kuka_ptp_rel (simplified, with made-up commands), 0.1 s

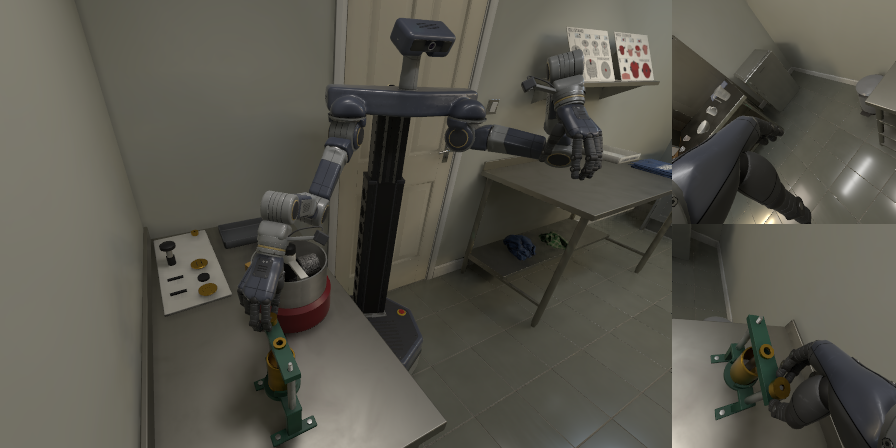R joints 30 57 -13 58 10 -77 3, 653 -447 218, 0 0 -100, 93 -37 0, 29, tips 15 25 125, 23 69 125, 6 69 126, -10 40 66, -21 39 60. L joints 47 95 -39 94 70 -113 35, 488 253 499, 0 0 -100, -100 0 0, 96, tips 15 12 123, 21 -106 124, 4 -106 125, -13 -107 122, -28 -104 102. Torso joints 649. Base. Camera 1159 -386 734, -86 12 -49, 12 99 4

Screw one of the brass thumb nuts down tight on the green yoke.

R: GRIP(19.6)
